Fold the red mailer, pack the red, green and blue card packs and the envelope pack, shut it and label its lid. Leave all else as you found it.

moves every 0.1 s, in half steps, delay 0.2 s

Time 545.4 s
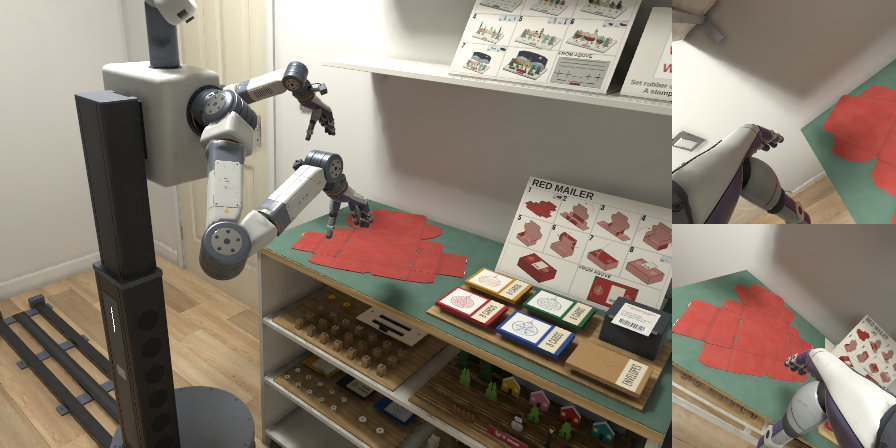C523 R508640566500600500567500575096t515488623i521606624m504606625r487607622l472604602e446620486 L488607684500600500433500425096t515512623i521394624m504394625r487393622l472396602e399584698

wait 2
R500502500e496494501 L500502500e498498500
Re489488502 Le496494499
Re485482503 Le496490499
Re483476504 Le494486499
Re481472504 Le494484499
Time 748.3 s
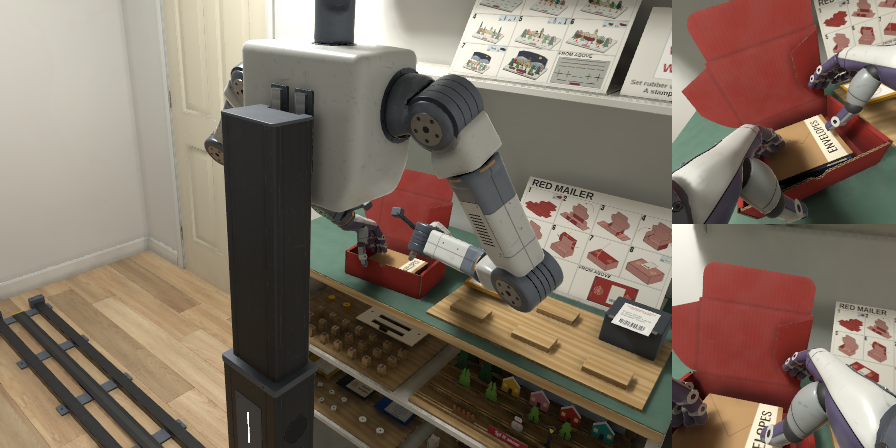C523 R564656576485579559568465564085t515497624i522597625m504596625r487597621l472597606e589613457 L530663577531593481443502418083t515502624i521404626m504404625r484405623l472406607e428592597

R480490451481488512500i499500499 L423474561r503498499
R483492455481488510500i500499500 L423484571498500500500
R486496462478488505500i500498500e535468498 L430484575497500497500
R484496470477488503500i500498501e532472513 L437484580497500497500
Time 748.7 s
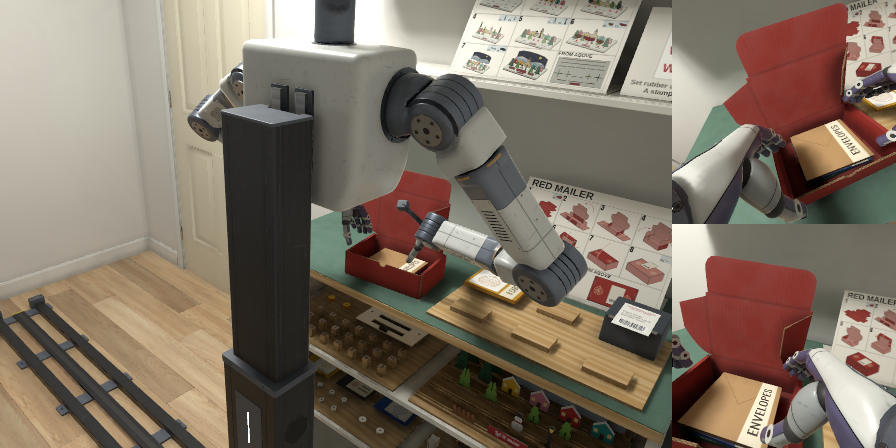C523 R560654566474584547565480573085t515497624i521599624m504596625r487597621l472597606e597607453 L517653587531593479443501418083t515502624i521404626m504404625r486404622l473406607e415576600

R482498478476490499500i500498501e524480522 L448486585497500495500
R474504490478492497500e509494533 L482494590495500493500
R466510505480494496500 L516506592492500490500
R462518524488496499500 L545514590492500488500
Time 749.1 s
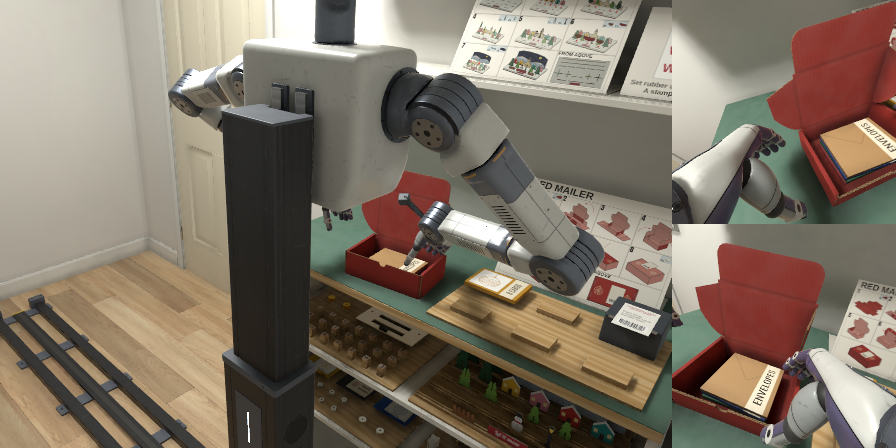C523 R557654559469590531560493580084t515497624i521597625m504596625r487597621l472597606e603602455 L504649603533592477443500418083t515502624i521404626m504404625r487403622l473406607e405560599

R463522537 L555516582492500488500
R475516527 L540510550
R490506510
R498500500500500498500 L500500500
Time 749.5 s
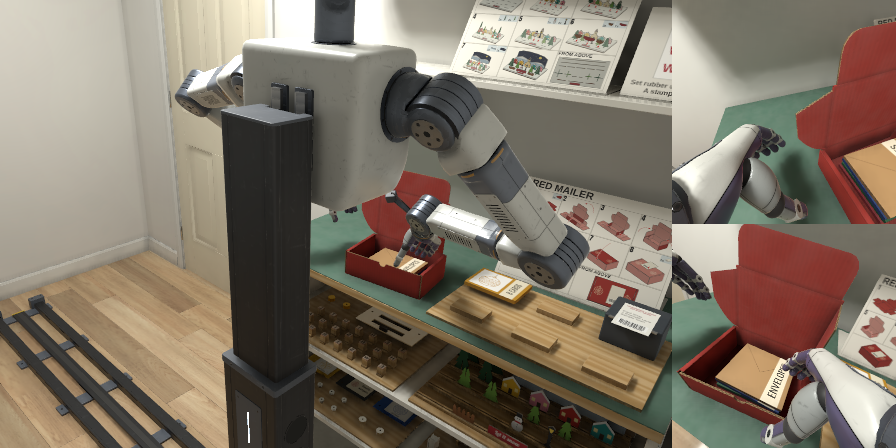C523 R549657562469592522557500582084t515497624i521596625m504596625r487597621l472597606e599605464 L510651621540587472443500418083t515502624i521404626m504404625r487403622l473406607e410563602

hold
hold
hold
hold
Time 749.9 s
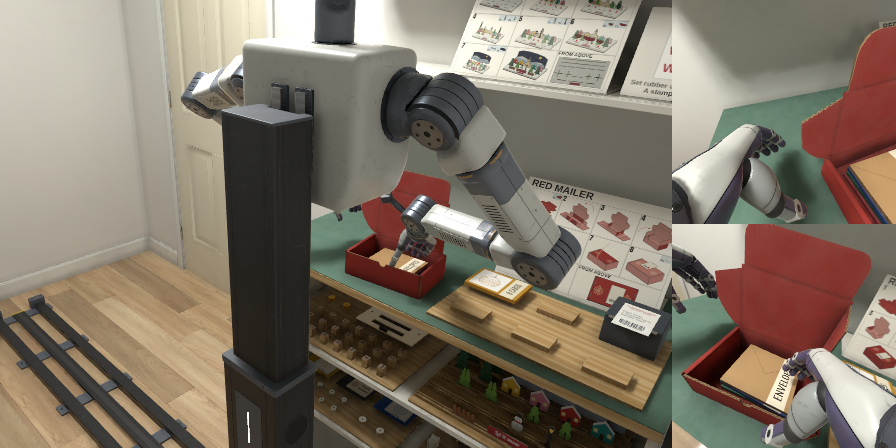C523 R548657563469593522557499582084t515497624i521596625m504596625r487597621l472597606e598606465 L512651623541587472443500418083t515502624i521404626m504404625r487403622l473406607e412564603

L498502498
hold
hold
hold
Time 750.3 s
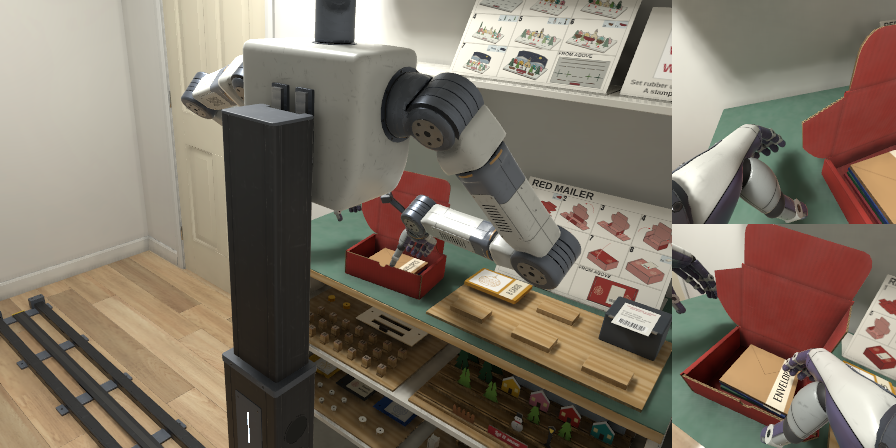C523 R548658564469593522557500582084t515497624i521596625m504596625r487597621l472597606e598606465 L513652623541587472443500418083t515502624i521404626m504404625r487403622l473406607e412564603

hold
R500526502 L512502492498500500500
R499548504500498502500e491508502 L522502482496502501500
R498548502e491508502 L530500476495502503500
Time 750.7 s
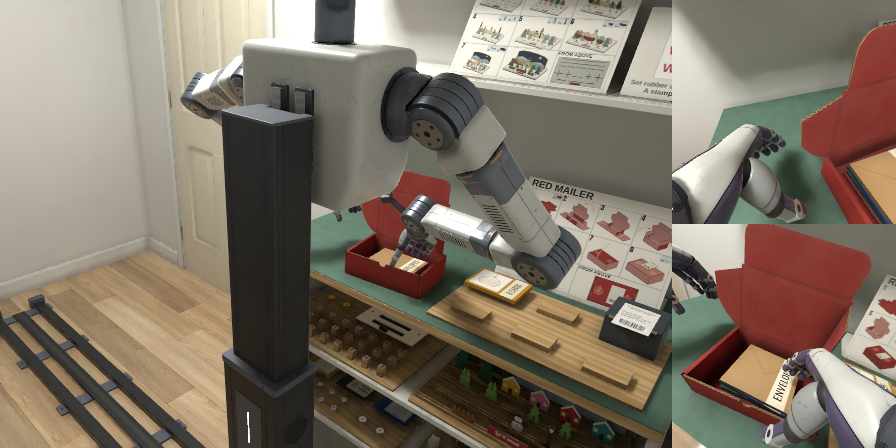C523 R548658564470593522557499582084t515497624i521596625m504596625r487597621l472597606e598606465 L512652623541587472443500418083t515502624i521404626m504404625r487403622l473406607e412564603

R502532502500500500500e493506503 L528500477495502503500
R500522500 L526500477
R500520500 L522502474498502502500e517506508
R498526498 L517500471
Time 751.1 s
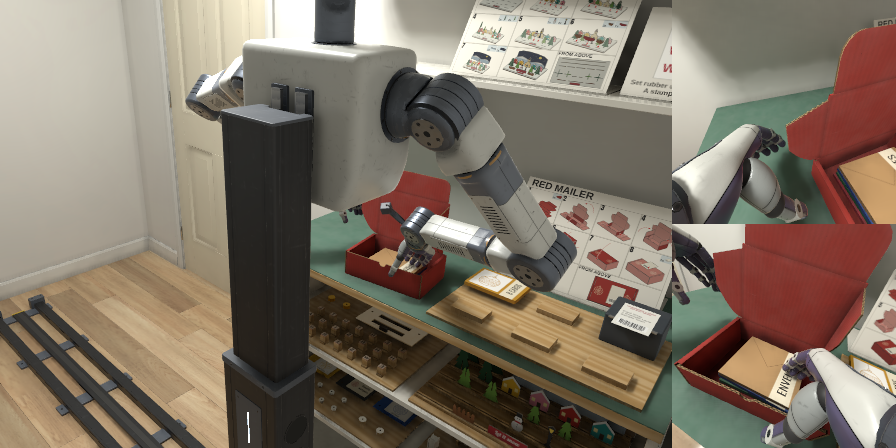C523 R548666564469593521557500582084t515497624i521596625m504596625r487597621l472597606e596608466 L517652619539587469442497419083t515502624i521404626m504404625r487403622l473406607e415565605

R498530500 L507500471
R498530500 L487500464
Rr497500502 L477500458
L476500450
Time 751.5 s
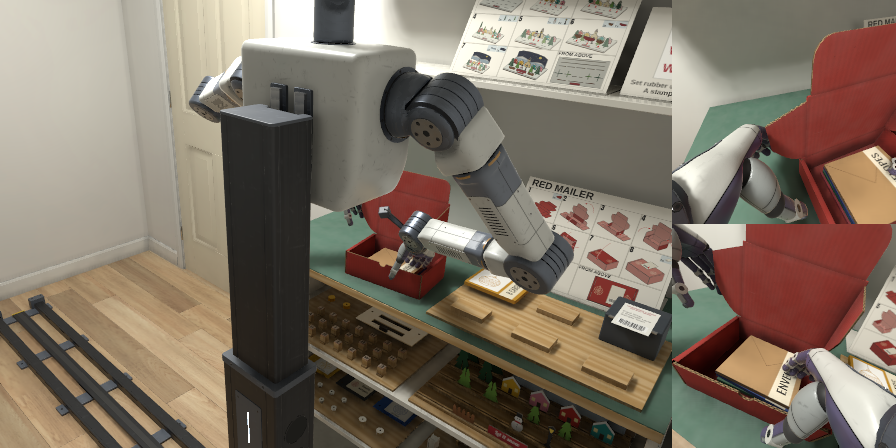C523 R548667564471593524557496582084t515497624i521596625m504596625r489597620l472597606e595609465 L520652612538587468441496419083t515502624i521404626m504404625r487403622l473406607e417567605

L486500446i500501500
Rr496500503 L502502443502498498500
L522504446507496495500i501507501
Rr495500503 L541508452513492489500i502508502
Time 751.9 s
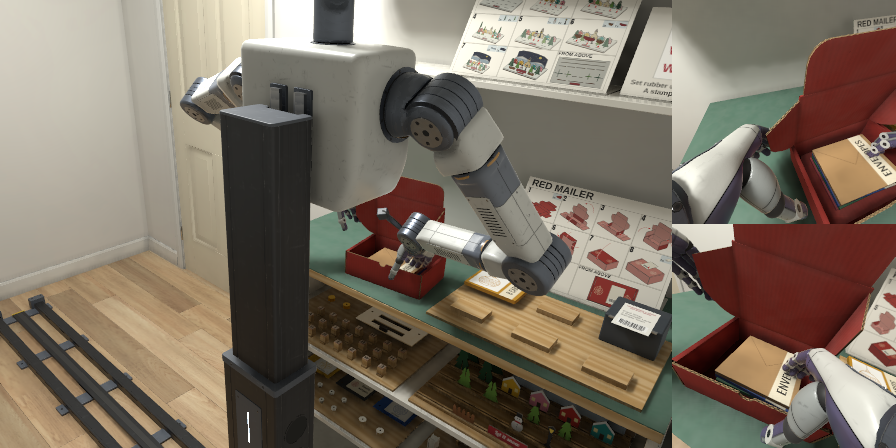C523 R548667564473593525557495582084t515497624i521596625m504596625r489596620l472597606e594609465 L516651603538587468442496419086t515502624i520399624m503404625r487403622l473406607e412567602

Rr495499503 L553510463518488485500i502509502e527570481
L560512479522486484500i503508502
Rr495497502 L565516494524486483500i503506501
L562520508527484481500i503502500
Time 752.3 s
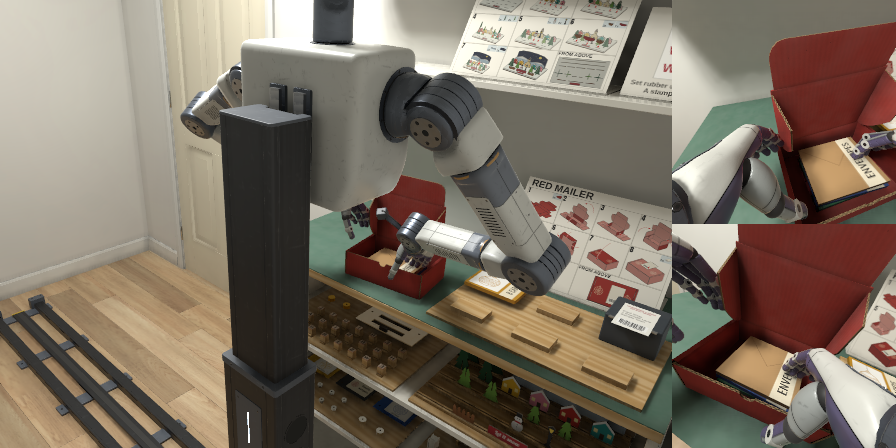C523 R548667565473593525557495582084t515497624i521596625m504596625r489598621l472597606e594609465 L522653594545586479448506415083t515502624i519403625m504404625r487403622l473406607e414577598

Rr494496502 L552520514525482481500i502499500
L537516517520486486500i501497499
Rr494496502 L525510516512492492500i501495499
Rr494495501 L521508517507494495500i500495499m501499500
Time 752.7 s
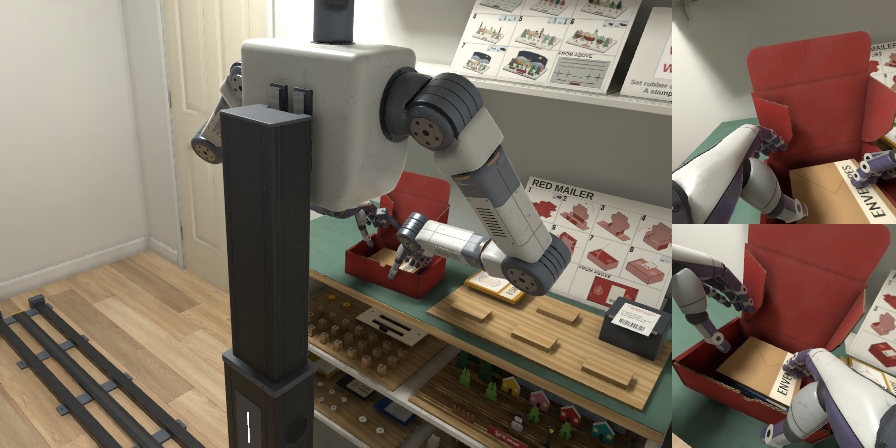C523 R548667565473593525557494582084t515497624i521596625m504596625r489598622l472597606e594609465 L533655594557582500460528413080t515502624i522411626m503404625r487403622l473406607e421593592

L519508517505496495500i500494499
L513506513505498497500m501498500
Rr494494502 Li499495500
Lm501497500
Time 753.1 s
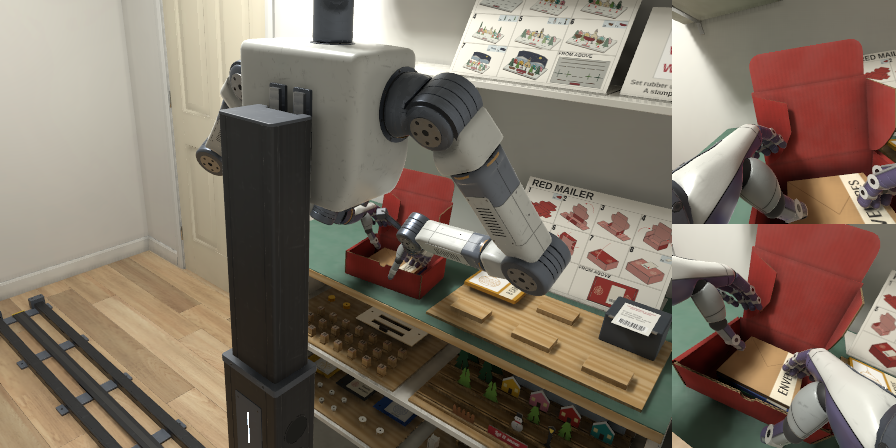C523 R548667565473593525557494582084t515497624i521596625m504596625r488598621l472597606e594609465 L537656596561579508465535413081t515502624i522407625m503405625r487403622l473406607e424598589

hold
Rr494494502 Li499494499
Rr494493502 Lm500498500
R503528495
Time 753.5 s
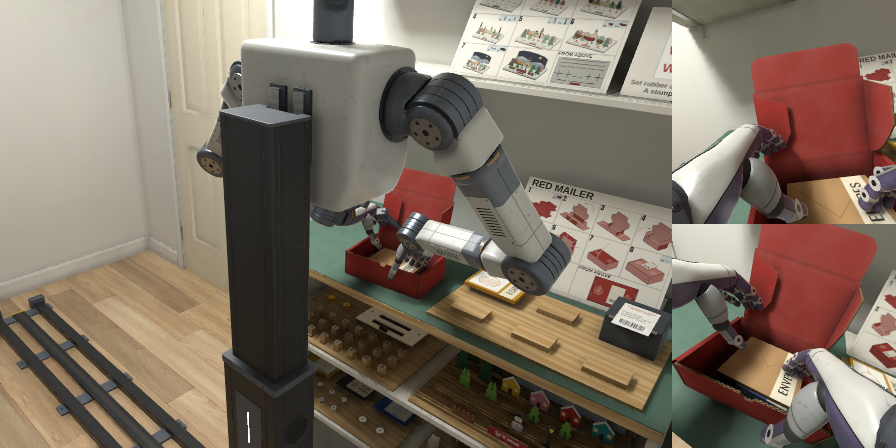C523 R548667565473593525557494582084t515497624i521596625m504596625r488598621l472597606e594609465 L538657597562578510466537414082t515502624i522406626m505404625r487403622l473406607e425599588

Li499494498
hold
Rr495492503 Li500494498
Li500494499m499499500
hold
Li500494499
Rr495492502
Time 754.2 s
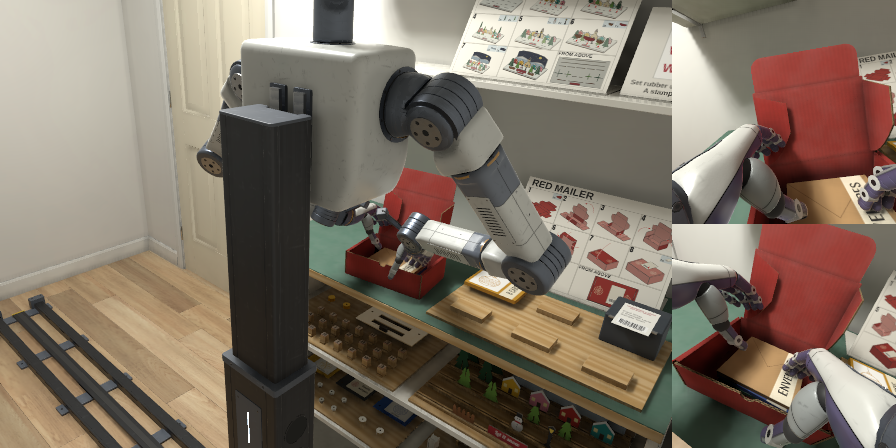C523 R548667565473593525556494582084t515497624i521596625m504596625r487598622l472597606e594609465 L538657597562578509466537414083t515502624i521404625m504404625r487403622l473406607e425599588

Lm500501500
Rr495491502
hold
hold
hold
Rr495491501
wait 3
R500522492 L500502502498500502500
R497494487 L484494488488508510500i501493499
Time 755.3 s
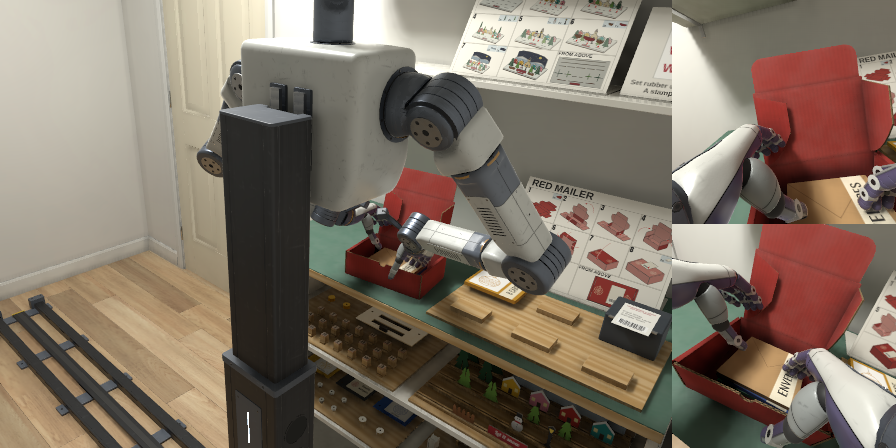C523 R548667565473593525556494582084t515497624i521596625m504596625r487597621l472597606e594609465 L538657597562578509466537414083t515502624i521404625m504404625r487403622l473406607e424599588

R498462481r495491502 L465486474478514516500e470448534
R514444472r497492502l500499501 L445480461473518519500
R535442465r502503500e546460469 L437474451477518520500i500499500
R555464455r503506499l501500500 L450460450497508514500i500501500
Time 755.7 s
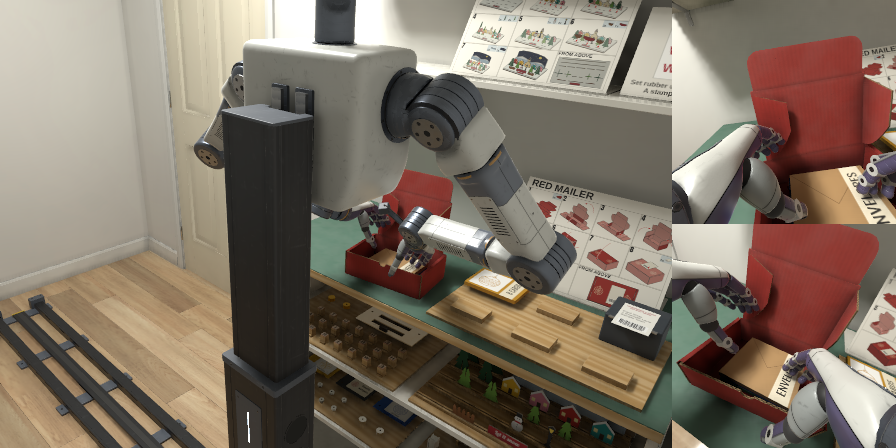C523 R548662562470593522557498582084t515497624i521596625m504596625r483590623l471597606e596608464 L533655593557582498459526413086t515502624i522399625m504404625r487403622l473406607e421594591

R568486454r503507498 L469448456519496506500i500503500
R571502477500504502500r502504499 L489446467531488501500i500504501
R564508506500506500500 L499446477535486498500i500504501
R540508515500504500500 L505448485537486498500
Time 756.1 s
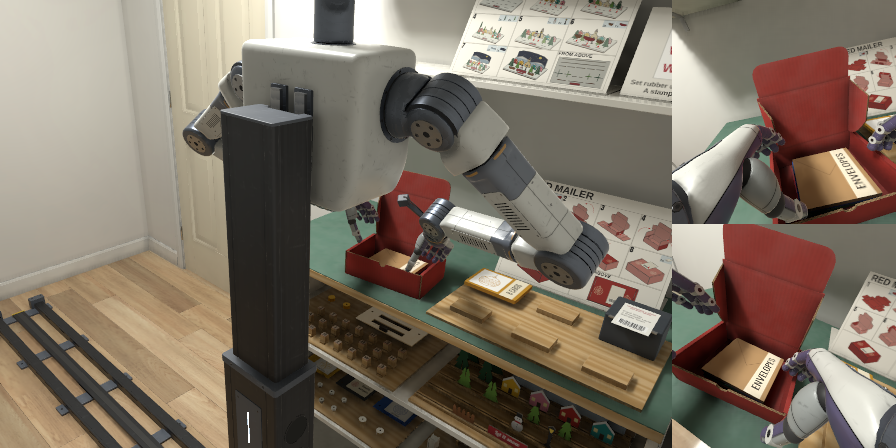C523 R559656554469593522557500582084t515497624i521596625m504596625r486595622l472596607e605600455 L524646584550586499455525414085t515502624i521401625m504404625r487403622l473406607e415586593

R516506510 L510448492539488499500e529544482
L519446498538492502500
L526444502540494505500
L533446507539494507500
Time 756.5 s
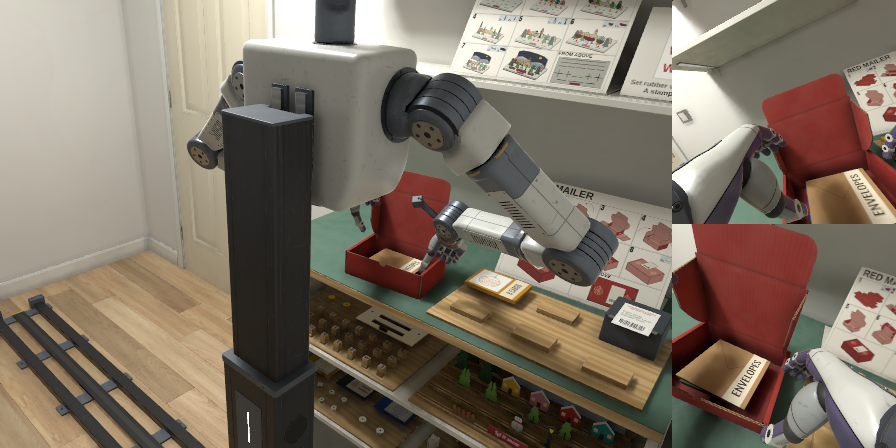C523 R566657556470593522559500581084t515497624i521596625m504596625r487596622l472596607e607598453 L525635583550583526462548421083t515502624i521404626m504404625r487403622l473406607e418594589

L535448510537494508500
L534446514537494508500
L530448513536496506500e549520503
L521466509526498504500e534510505
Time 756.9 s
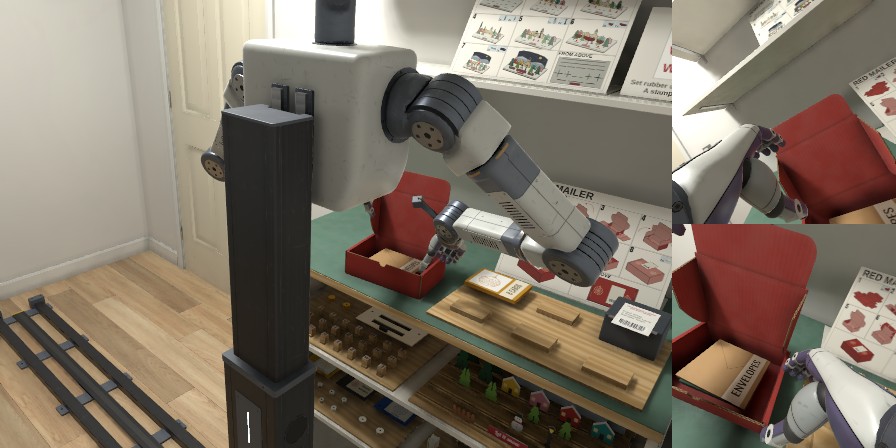C523 R566657556470593523559500581084t515497624i521596625m504596625r487596622l472596607e607598453 L532623585544575549462565434083t515502624i521404626m504404625r487403622l473406607e427602587

Le516502503
hold
hold
hold
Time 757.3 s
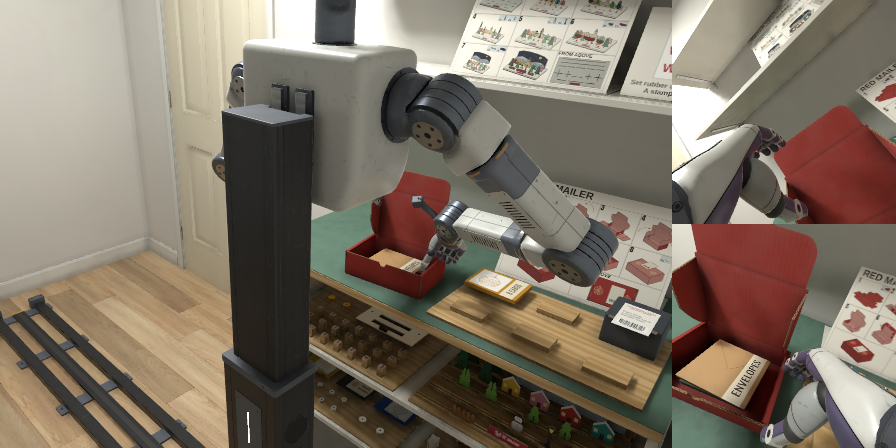C523 R566657556470593522559500581084t515497624i521596625m504596625r487596622l472596607e607598453 L535617587541568561461573444083t515502624i521404626m504404625r487403622l473406607e434604588

hold
R498498498 L500500498
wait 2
L498500500
hold
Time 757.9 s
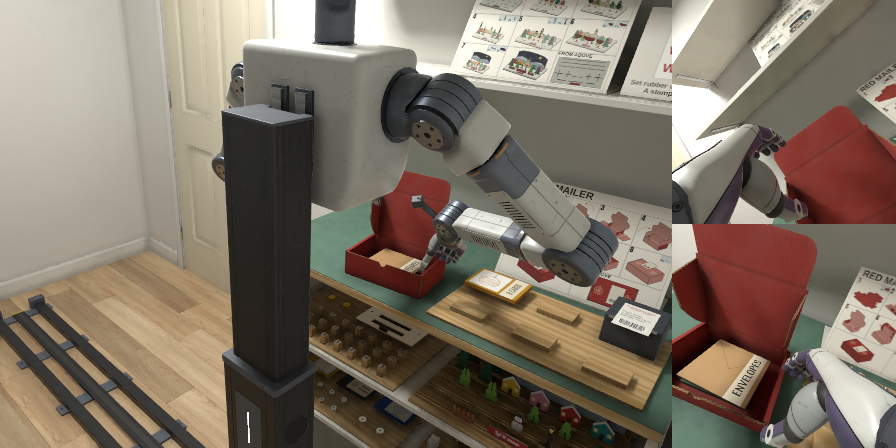C523 R566657556470593522559500581084t515497624i521596625m504596625r487596622l472596607e607598453 L535617587542568560461573444083t515502624i521404626m504404625r487403622l473406607e434604588

hold
Rt500507500i500490500m500489500r500490500l500496502 L510498512507500495500
L517496524514500491500
Rt500507500i500496500m500495500r500495500l500496502 L522494531519498488500
R500504500t500503500i500501500m499500500r500497500l501496501 L524494532520498486500
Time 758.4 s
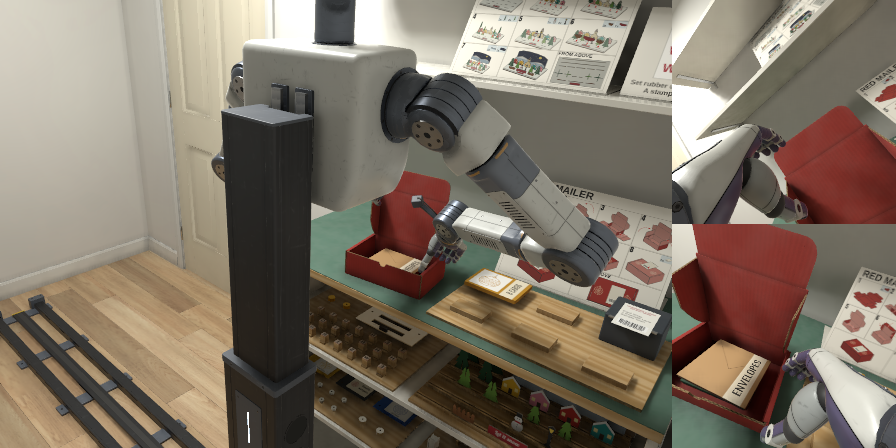C523 R566657556470593522559500581081t515499624i521594626m504594625r487594622l472595607e607598453 L535617588542567561462575445083t515502624i521404626m504404625r487403622l473406607e434604588

R502516500t500509501i500496500m500498500l501496501 L525494534520500486500
R502528500t500503500i500497500m500498500e497504505 L526498539517500487500
R502528500t500510500i500496500m500497500 L529506543510500492500
R500522500t499499500i500501500m500499500l499500500 L532514548505500497500e521494515
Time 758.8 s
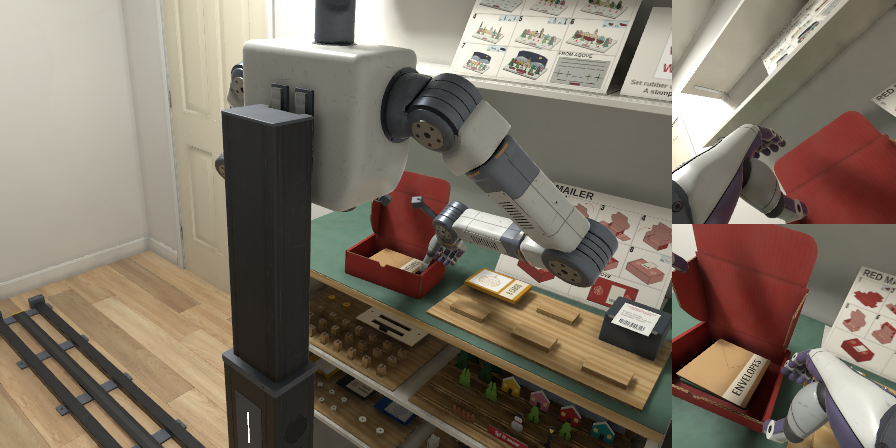C523 R566658556470593522559500581067t515506624i521588626m504588625r487587622l473587610e606598453 L540615595547554570470584456083t515502624i521404626m504404625r487403622l473406607e436604589

R500520500 L526530539507500495500e521500507
R500522498t499497500i500501500 L516542522512500490500e517510496
R500522498t499497500l500501500 L505540507520500486500
R498522498 L500528502526500483500
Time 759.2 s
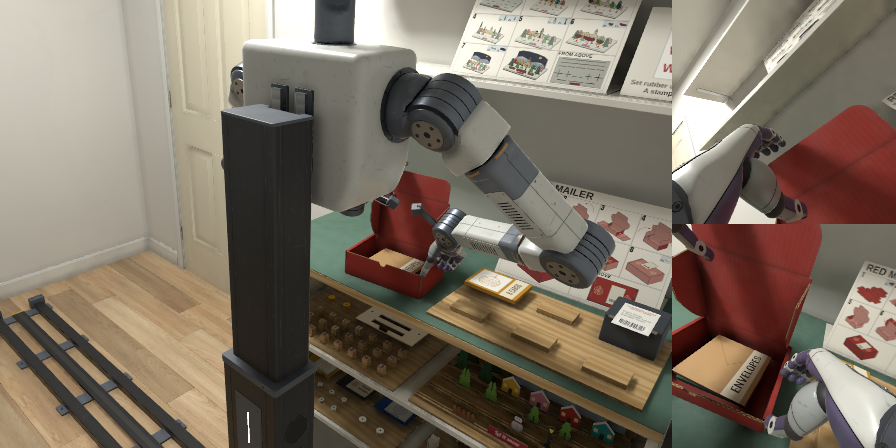C523 R566662556470592524559499581060t515510625i521584625m504585625r487586622l473583611e606599454 L546618603549547573474588461083t515502624i521404626m504404625r487403622l473406607e440604591

Ri499502500 L500522500529500480500
Ri499503500l500502499 L502524502529500480500i499502500
Rt498497500l500502499 L500532502529500482500
L500540500526500483500i499506501r500502500l501500500
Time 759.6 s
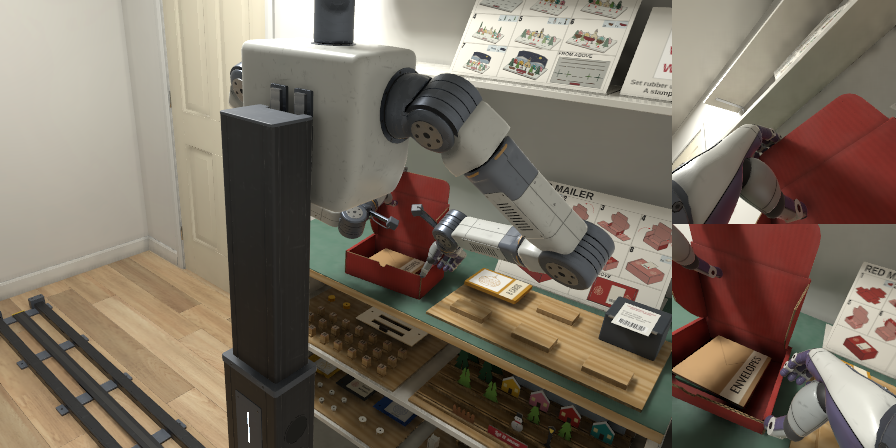C523 R566662556470592524559498581061t516509624i521584625m504585625r487586622l473584611e606599453 L547623604554527580485596478084t515502624i522401625m504404625r487403622l472406607e443607588

Rt498496500i499503501l500501500 L500548500519500488500i500509502l501500500
Rl499506498 L500556502510500494500t500501500i500512503r501507501
Rt498495500 L500558502502500498500i500515503r501509501l501503502
Rt498495500 L502548502i500515503r501508501l500501501
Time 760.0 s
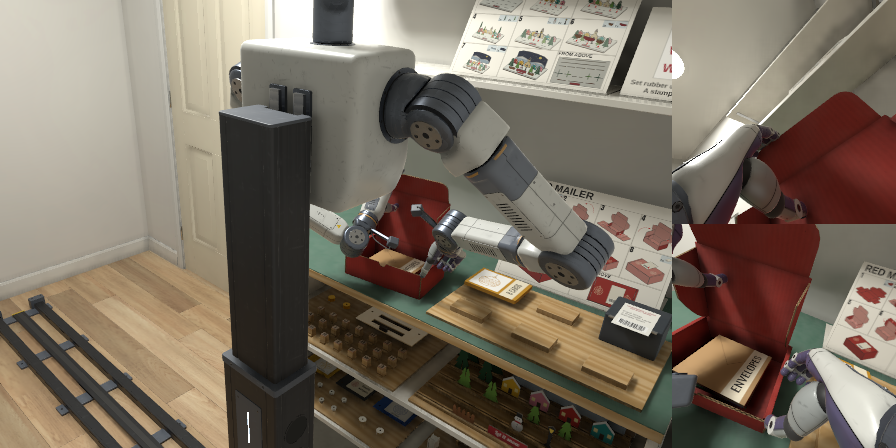C523 R566662556470592524559498581060t516510624i521585625m504585625r487586622l474582611e606599454 L546627603556504583498600497088t515502624i521395623m504402625r487398620l472402606e449611584

Rt498495500l500501500 L502532502i500513502
Ri499504500 Ll500498499
Rt497495500i499505500
Rl499502499 Li500505501r500500501
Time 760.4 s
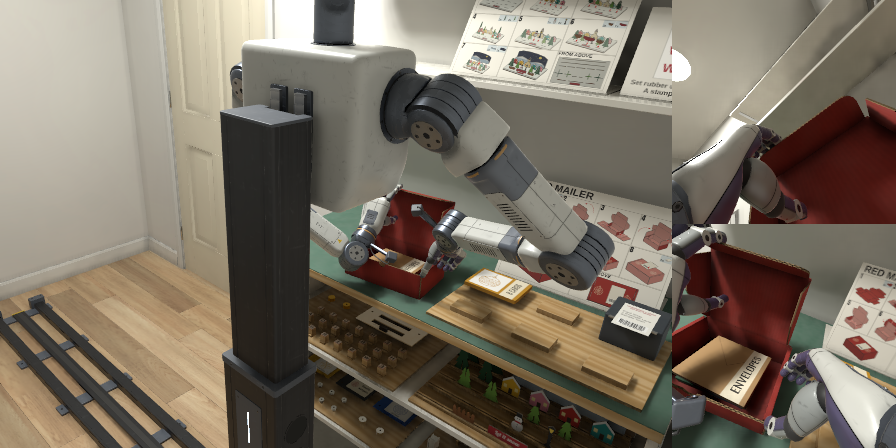C523 R566662556470592525559498581061t516509624i521584626m504585625r487586622l474584610e606599453 L546635602556502583499600498083t515503624i521406626m504404625r488406622l472404607e452614581

Rl499502499 Li500504501
Rt497494499 Li500503501r500499500l499498499
Ri499506500l500501500 Li500503500r500498499
Rl500501500 Li500503500
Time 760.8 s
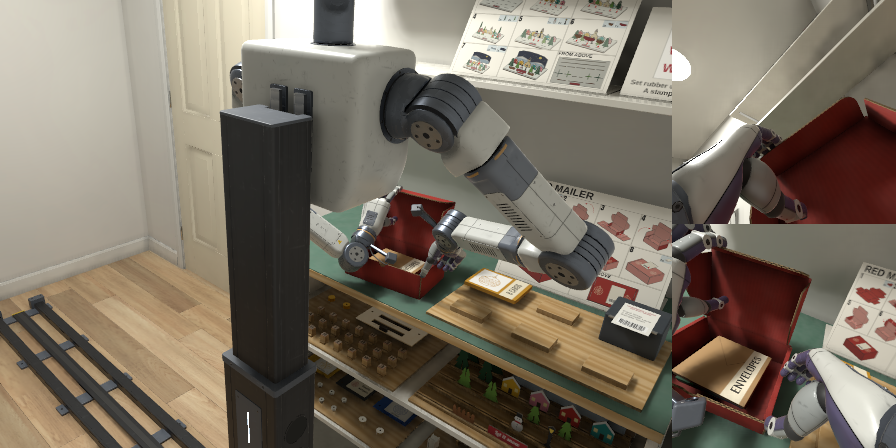C523 R566662556470592525559498581061t515509625i521584626m504585625r487586622l473585610e606599453 L546635602556502583499600498082t515503624i521407626m504404625r488406622l473405607e452614580

L503504507i500502500r500498500
Rt499497500l499502499
Rt501501501 Li500502500
Rt502505501i500499500l499504499
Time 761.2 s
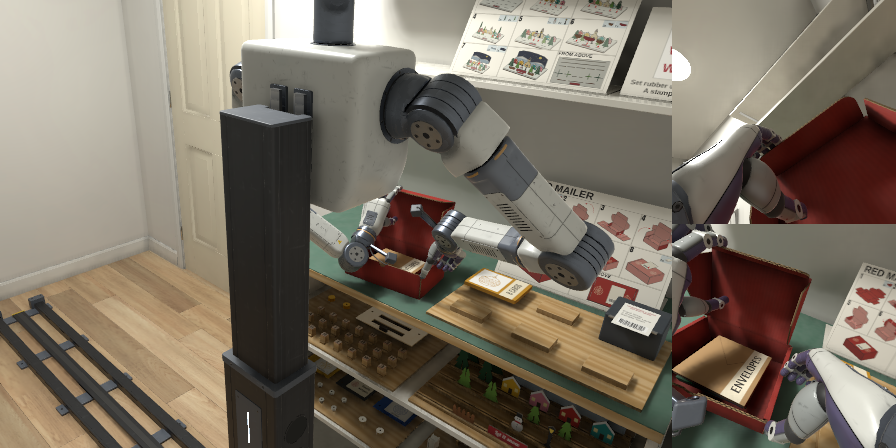C523 R566662556470592525559497581067t513504624i521585625m504585625r487586622l473584611e605599453 L546635602556502583499600498082t515503624i521406626m504404625r488404622l473406607e452614580

Rt502511501i500496500m500498500 Li501502501
Rt502510500r500494500l499498498
hold
Rt502510500i499496500r500501500l500502499
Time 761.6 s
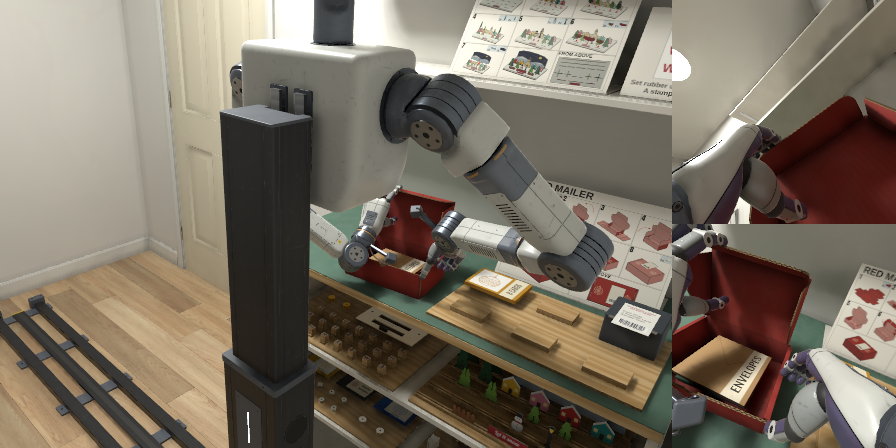C523 R566662556471592525559497581065t513505624i522585625m504585625r487586622l473586610e605599453 L546635602556502583499600498083t515503624i521404625m504404625r488404622l473406607e452614580

Rt502511500i499495500
Rt502508500i499496500
Rt502505500i499495501m500497500r500494500l500498500
Rt502503500r500491500l500491500 Li500505500
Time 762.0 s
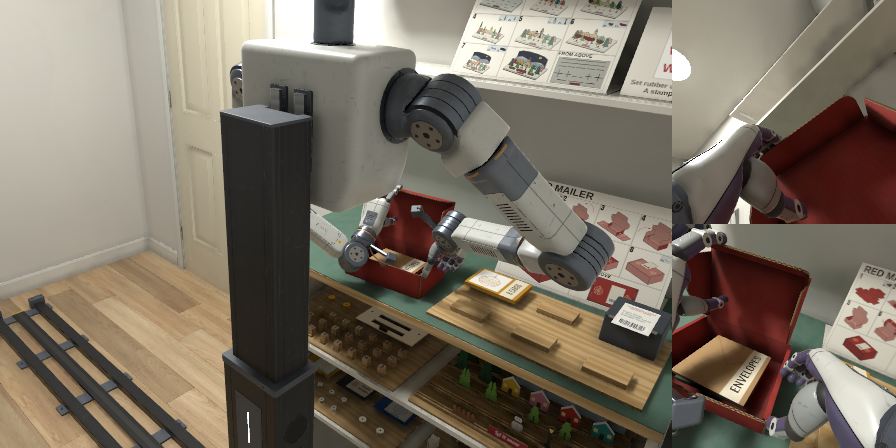C523 R566662556470592525559497581058t513511624i522584625m504583625r487584622l472587609e605599453 L546635602556502583499600498084t515503624i521403626m504404625r488404622l473406607e452614580

Rt502502500i499496501m500498500
Rt502501500i499497500 L501502504
L495492495488500510500
Rt502500500i499501500m500504500r500504500l500502500 L487480483473500519500e453480516
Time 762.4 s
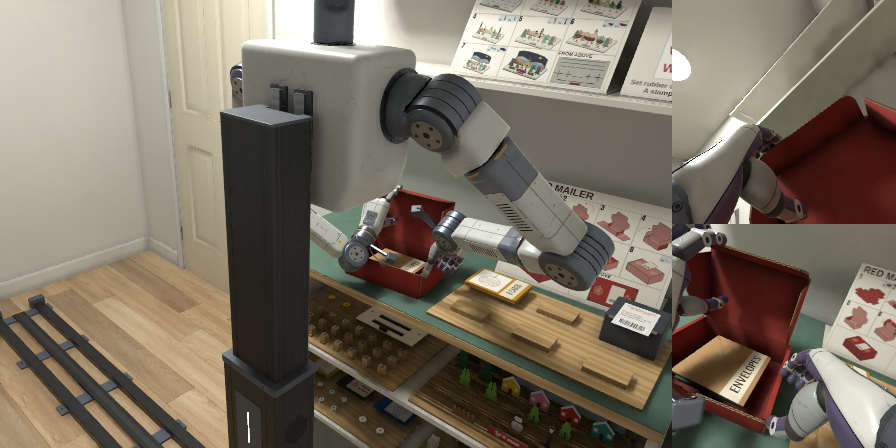C523 R566662556471592525559497581057t513510624i522584625m504581625r487577622l472580609e605599453 L546635602556502583499600498083t515503624i521404625m504404625r488404622l473406607e452614580

Rr500510500l500509500 L481472475466500523500i500503501e445476518
Rl500509500 L479470473466500523500
L481470475468500524500
Rt502499501m500501500 L484470478468500524500
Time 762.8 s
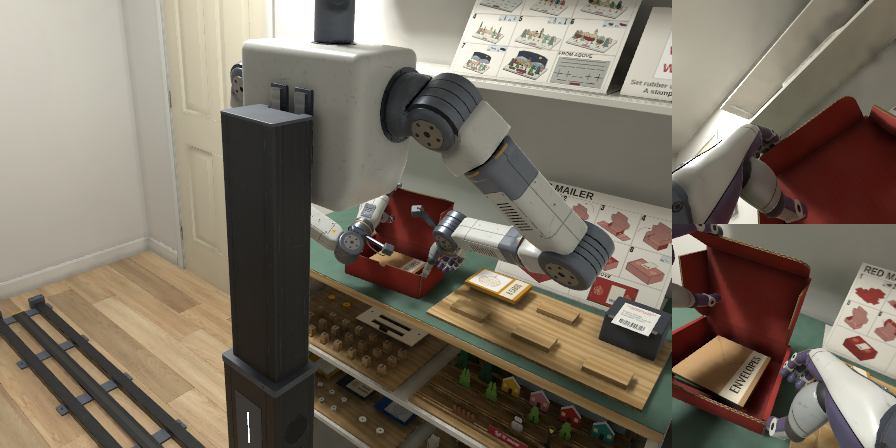C523 R566662556470592525559497581059t513510624i522584625m504583625r487579622l472580609e605599453 L544633600556516582492599487083t515503624i521405625m504404625r488404622l473406607e444611583

L487470483466500523500i500501500
R498520500t502499500 L492468490466500523500
L495468495466500523500i500498500e490484516
L497468497469500522500i500497500e498486518
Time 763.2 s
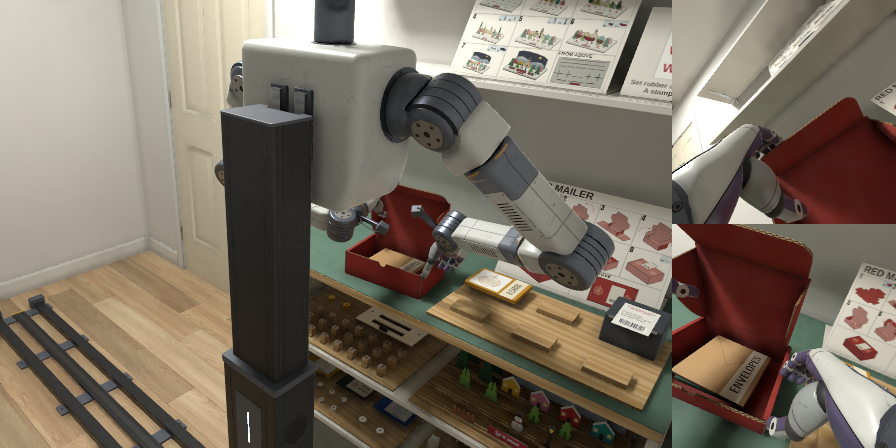C523 R566662556470592525559497581060t513510625i522584625m504585625r487586622l472588609e605599453 L539627593550546573474589462082t515503624i521407626m504404625r488404622l473406607e436608584

L500466502469500522500e506488518
L503466505469500522500e512490519
L505470507467500521500e520490521
L506474510466500523500e528490523
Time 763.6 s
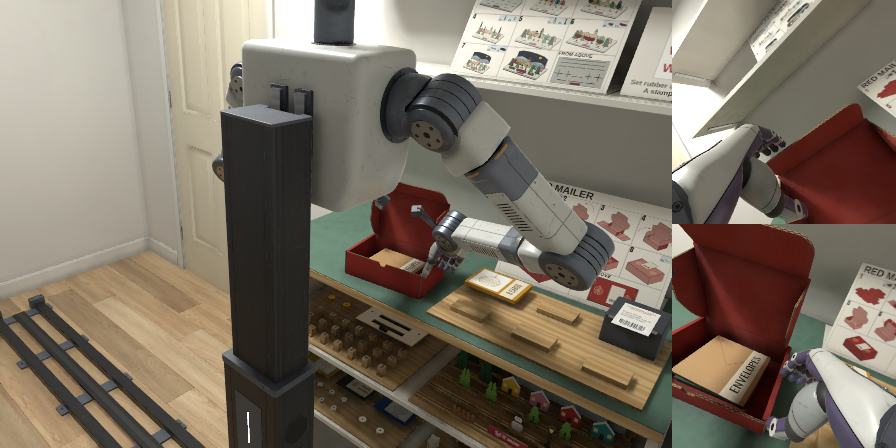C523 R566662556470592525559497581060t513509624i522584625m504585625r487586622l472588609e605599453 L538621591540569560461572443083t515503624i521405626m504404625r488404622l473406607e435605588

L509478514466500523500e532488522
L513482517466500523500e536488522
L516490522468500524500e538488523
L517494526468500524500e540488523
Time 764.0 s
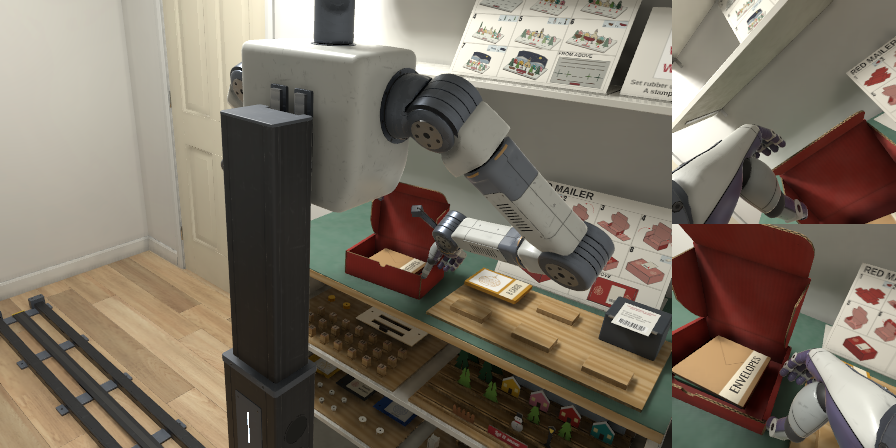C523 R566662556470592525559497581060t513509624i522584625m504585625r487586622l472588609e605599453 L538616592528586542452550428083t515503624i521404626m504404625r488404622l473406607e440602592

L518498531466500523500e540486523
L520504531467500521500e539486519
L522516531467500521500
L520534529469500522500
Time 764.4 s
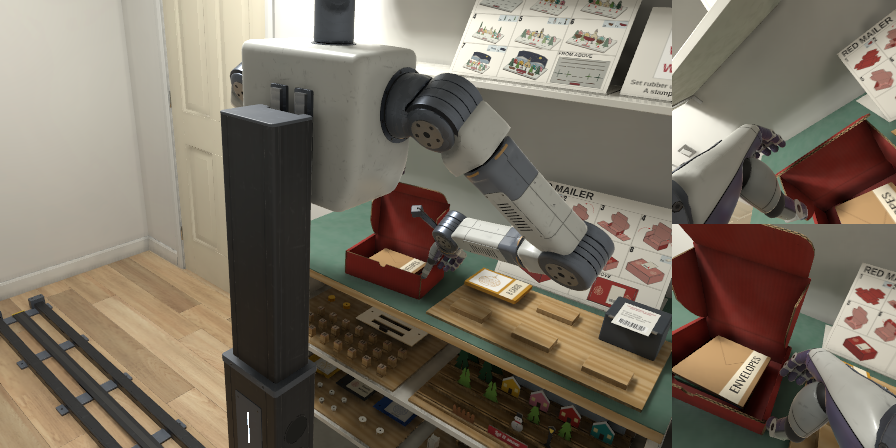C523 R566662556470592525559497581061t513509624i522584625m504585625r487586622l472588609e605599453 L540614595515596523446528421083t515503624i521404626m504404625r488404622l473406607e447600597

L512566521473500519500
L505588507481500512500
L484566480488500508500
L467526456
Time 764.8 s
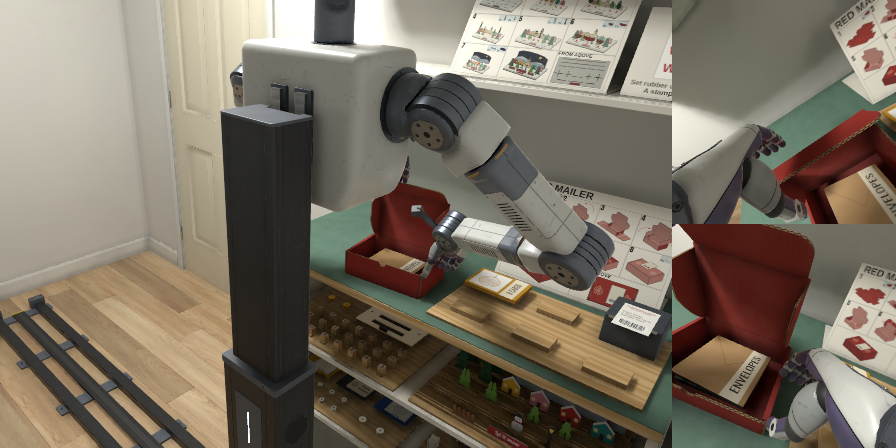C523 R566662556470592525559497581061t513509624i522584625m504585625r487586622l472588609e605599453 L544621600499600499444498417083t515503624i521404626m504404625r488404622l473406607e453599598

L458504441497500503500
L456508439495500505500e478508489
L460518442493500505500
L461526444491500504500i500501500
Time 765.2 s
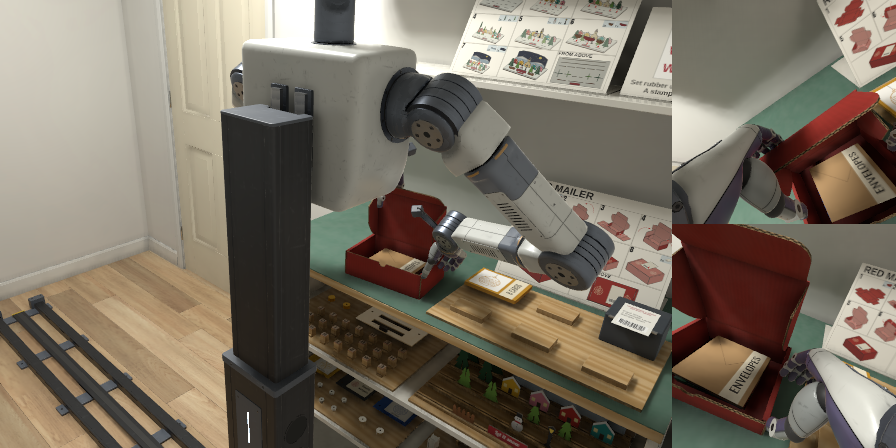C523 R566662556470592525559497581061t513509624i522584625m504585625r487586622l472588609e605599453 L538629592495600493444491418084t515503624i521404626m504404625r488404622l473406607e449603594

L461536444490500506500i500502500
L466538449492500507500m501502500
L478526469495500505500i500503500m501503500
hold
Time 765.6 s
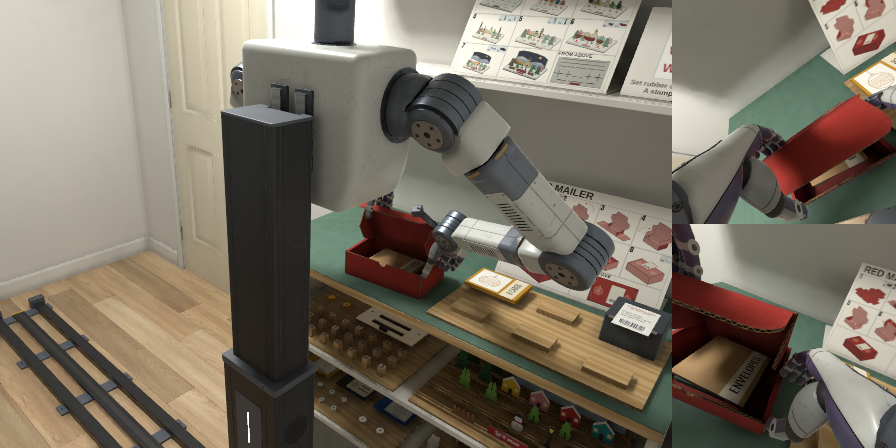C523 R566662556470592525559497581061t513509624i522583625m504585625r487586622l472588609e605599453 L530634579492599488444486418085t515503624i521402625m504402625r488404622l473406607e443605591

Lm500503500
L501504504
hold
L501502504t500488500i500502500m500501500r500511500l500513502
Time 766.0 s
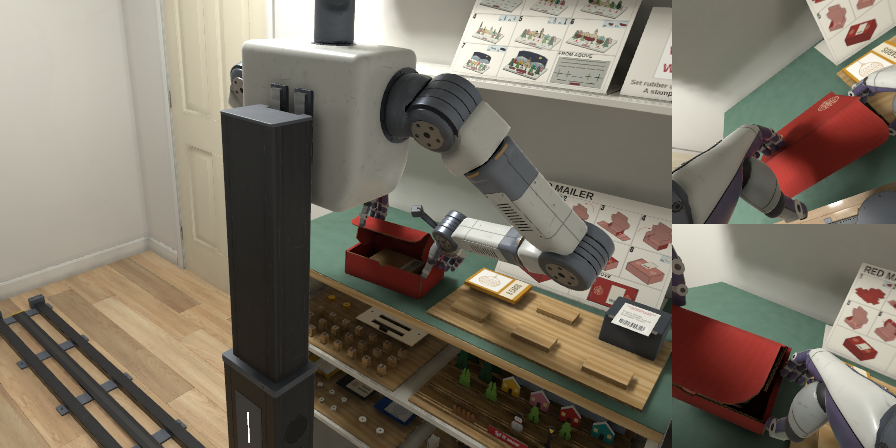C523 R566662556470592525559497581061t513509624i522584625m504585625r487586622l472588609e605599453 L527637575490599486445483418084t515503624i521404625m504403625r488404622l473406607e442606589

L505502507m499500500
L506504510t500489499i500501500r500511500l500511501
L506504510t500490499r500497500l500504500
L504504509t500501500i500503500m500501500r500499500l500499501
